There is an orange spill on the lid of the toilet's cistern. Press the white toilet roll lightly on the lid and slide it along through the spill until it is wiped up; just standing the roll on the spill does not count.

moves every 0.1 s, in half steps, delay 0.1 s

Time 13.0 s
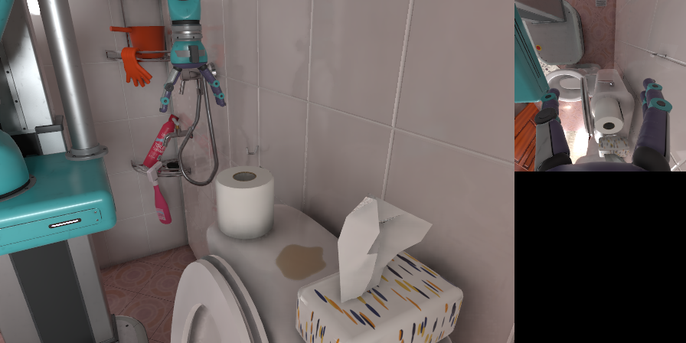C523 R466536430500600500589500546106t500437622i510562623m490562623e410459401

hold
R504500493498498499500
R511502482495494497500
R524504465493492494500
R538506444491492494500
R549510426489490493500
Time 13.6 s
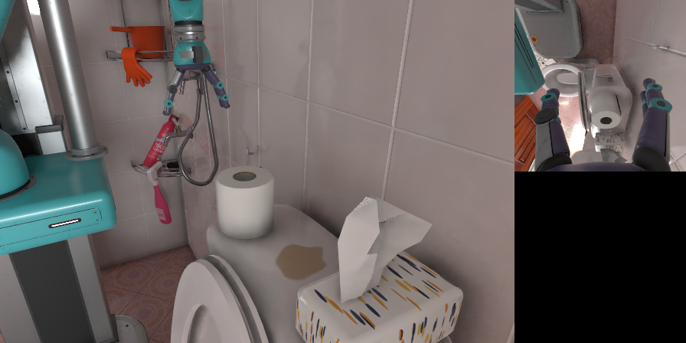C523 R469537424503600497587499550106t500437622i510562623m490562623e411459400

R555512415488490491500
R557516410488490491500
R557518408488488491500
R559524410486488490500
R556530413486488490500
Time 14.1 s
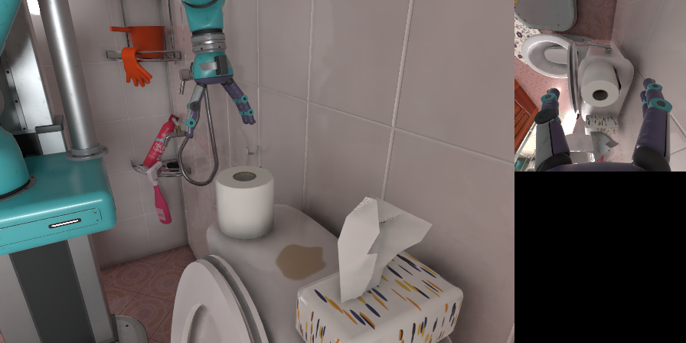C523 R484541401511599487581499558106t500437622i510562623m490562623e417462394

R549534426487488493500
R537538446489490493500
R521534466490490491500
R508524486490492491500
R503512497493494494500
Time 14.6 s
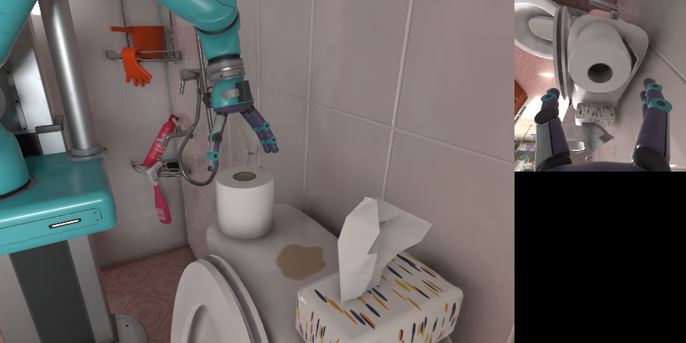C523 R494550386519596479575500566106t500437622i510562623m490562623e425466390

hold
hold
hold
R499508502
R499520504
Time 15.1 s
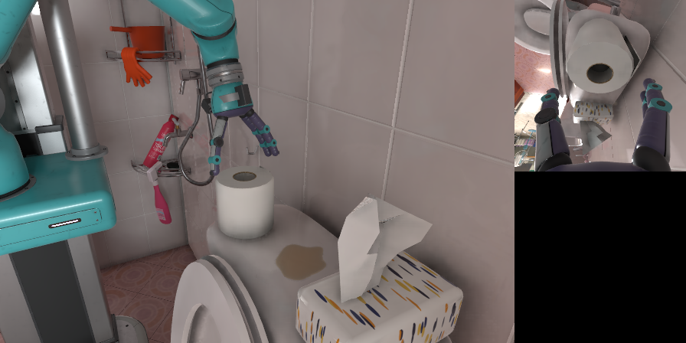C523 R495551386521595477574500568106t500437622i510562623m490562623e425467391

R499534504
R499544502
R500544500
R498538499
R498524499
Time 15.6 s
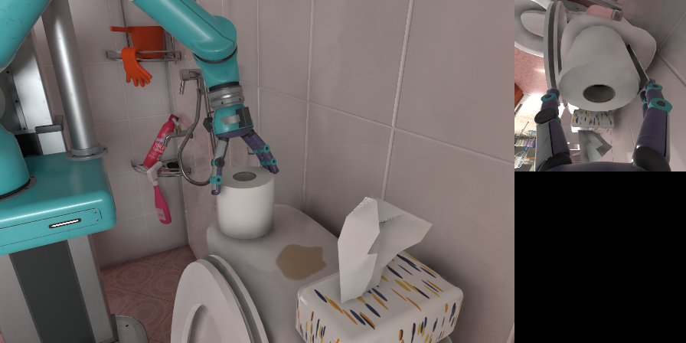C523 R494561386521595477574500567106t500437622i510562623m490562623e428470391

R500512500
hold
R500502500
hold
hold
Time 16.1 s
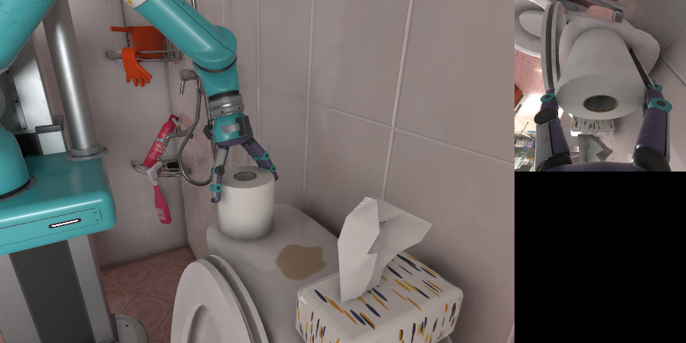C523 R494564386521595477574500568106t500436622i510562623m490562623e430471392

Ri500496500m500496500
Ri500488500m500488500
hold
Rt500502501i500498500m500501500
Rt500509503i500501501m500502501
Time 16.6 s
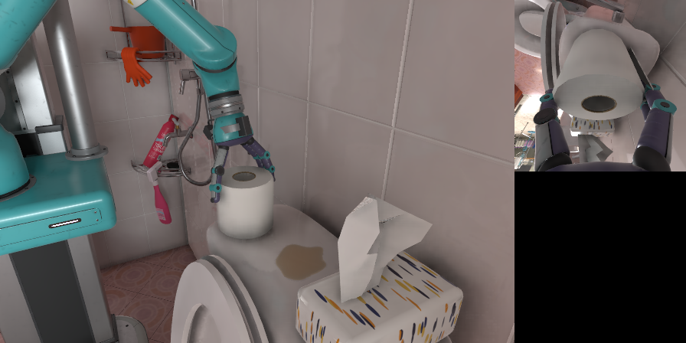C523 R494564386521595477574500568105t500435621i510554623m490554623e430471392

Rt500517505i500497502m500497502
R501500498t500518505i500489503m500488503
R507502489t500514504i500487503m500487503
R514506479t500512502i500484503m500485503
R525506461
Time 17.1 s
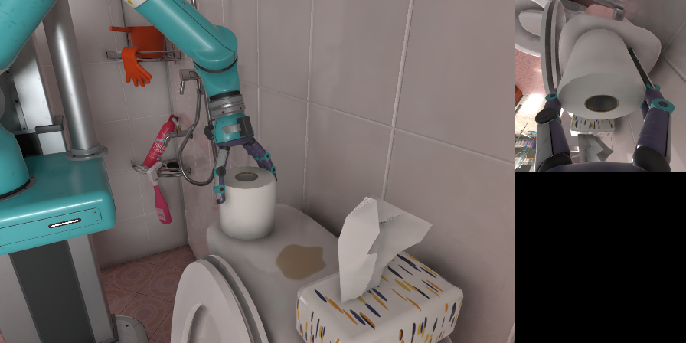C523 R495564385521595477574500568097t500444624i510556624m490556624e430471391

R531506444
R535504439i500488502
R534504443
R533504445
R531504444t500512501i500487501m500488501
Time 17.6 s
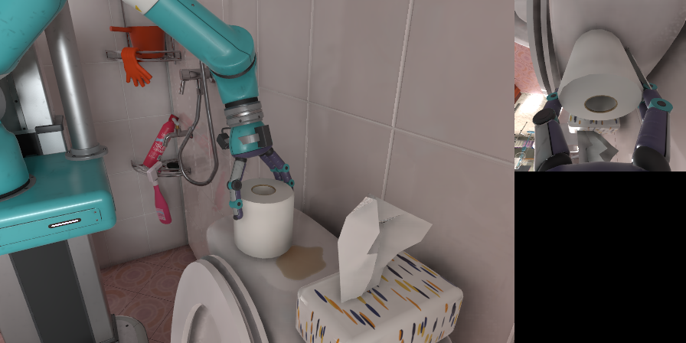C523 R503564371521595478574500568091t500446624i510552625m490552625e435475385

R529504444
R529504444
R529504444
R529504446
R533504453
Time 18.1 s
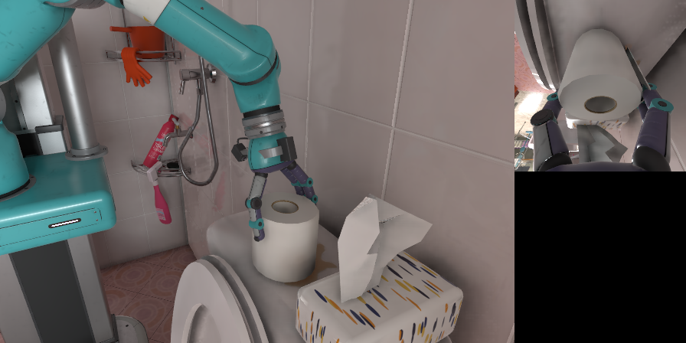C523 R511564357521595478574499568088t500448624i510550624m490550625e439482378

R538504465
R545504487
R548504506
R539504525
R525504540
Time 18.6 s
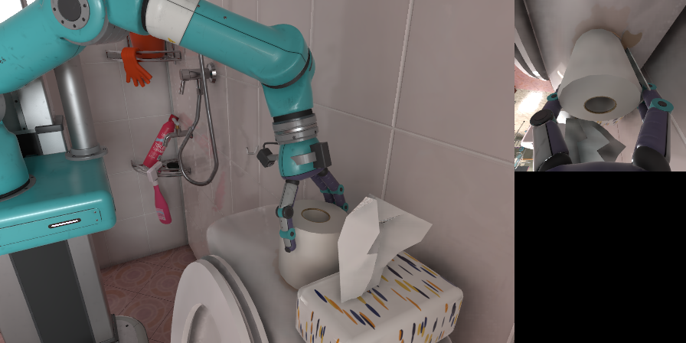C523 R522564353521595478574500568088t500447623i510550624m490549625e446493374

R503504552
R484504562
R468504568
R456504571
R445504566
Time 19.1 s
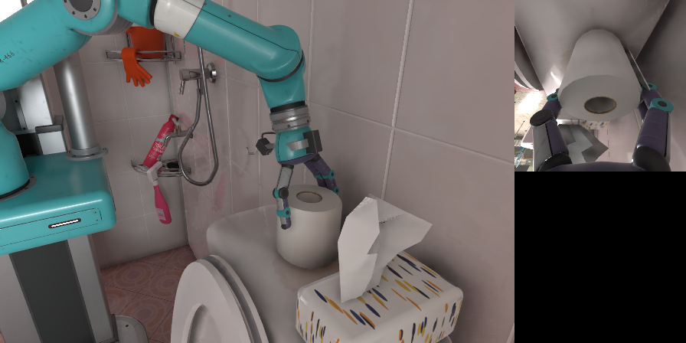C523 R519564368522595477574499568088t500447623i510550624m490549625e445490382

R437504558
R431504550
R428504545
R432504540
R441504534
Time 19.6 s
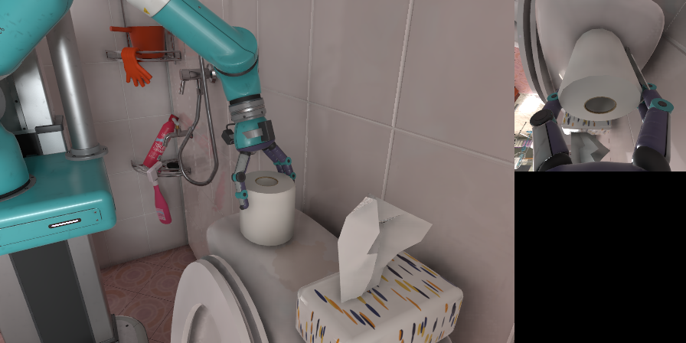C523 R502564382522595478574499568087t500448623i510550624m490549625e435476389

R458504524
R476504514t500512502i500486501m500488500
R488504507t500514501i500485501
hold
hold
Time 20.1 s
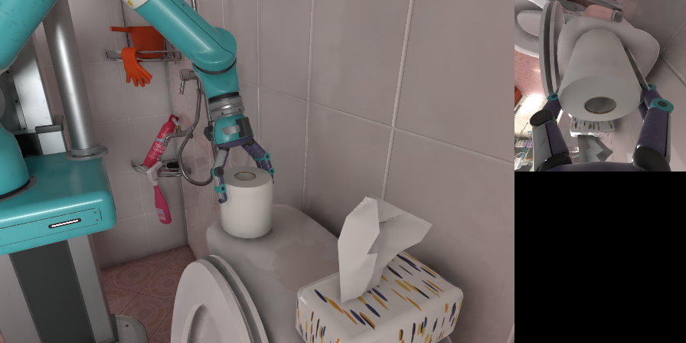C523 R495564386522595478574499567086t500448623i510550624m490549624e430471392

hold
Rt500510501i500489501m500491501
Rt500503500i500496500m500497500
Rt500499500i500501500m500501500
R498502499t500498500i500502500m500502500
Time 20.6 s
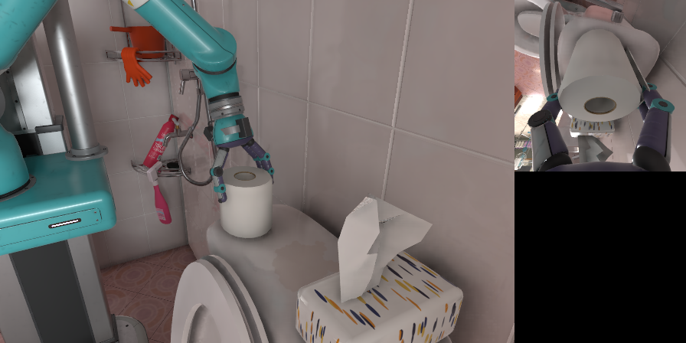C523 R494564386521595478574499567087t500448622i510550624m490549624e430471392

Rt500497501i500503501m500503501
Rt500497501i500503501m500504501
Rt500493501i500509500m500508501
Rt500493500m500511499
Rt500492498m500507499
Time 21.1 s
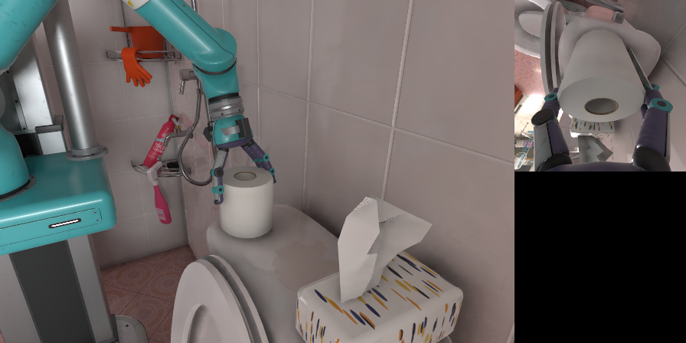C523 R494565386521595477574500568105t500440623i510559624m490558624e430471392

Rm500502499
Rt500498499
R500490500t500501501
R500476500501500502500t500502501
R501454498503500503500
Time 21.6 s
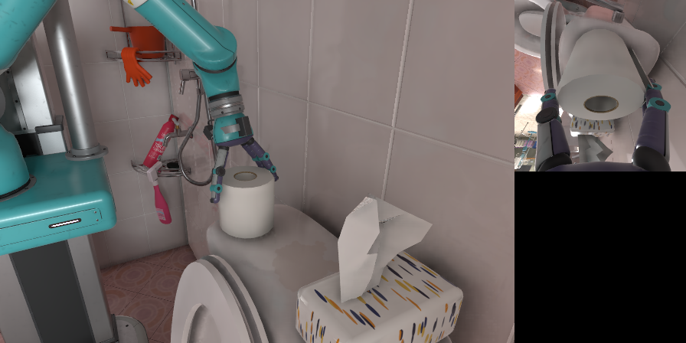C523 R494563386521595478574500568106t500434622i510562624m490562623e430471392

R503436497503500503500
R503418495503500503500i500501500
R509408490503500505500
R518412478505500505500
R527424470505500503500
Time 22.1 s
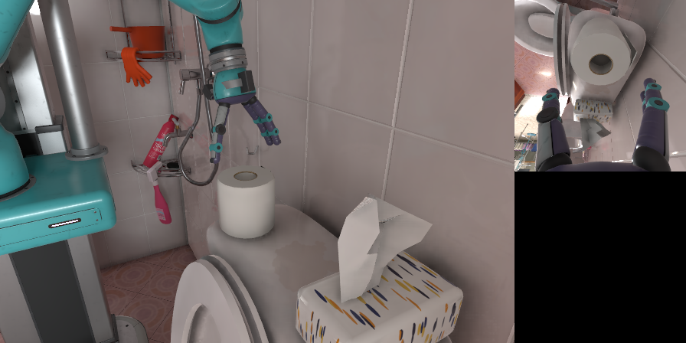C523 R496543385518597481574500568106t500436623i510563624m490563623e424466390

R528442466503500503500
R525460469503500505500
R518478480
R511488489501500502500
hold
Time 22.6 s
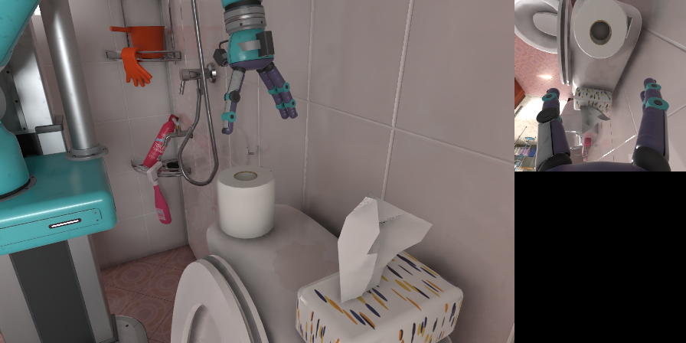C523 R502531378514598484573500568106t500436623i510563624m490563623e428469386

hold
hold
hold
hold
hold
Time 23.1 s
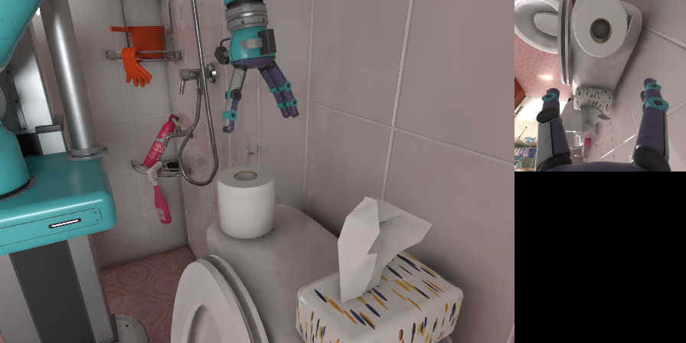C523 R502531377514598484574500568106t500436623i510563624m490563623e429469385

hold
hold
hold
hold
hold
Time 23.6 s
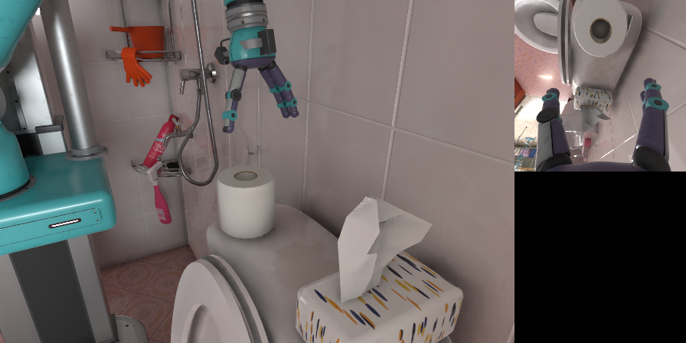C523 R502531377514598484574500568106t500436623i510563624m490563623e429469385

hold
hold
hold
hold
hold
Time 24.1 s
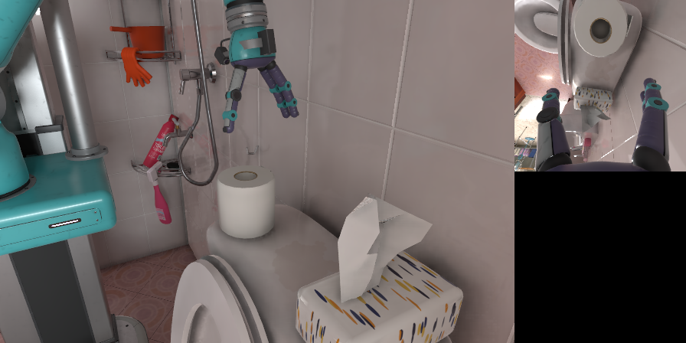C523 R502531377514598484574500568106t500436623i510563624m490563623e429469385

done
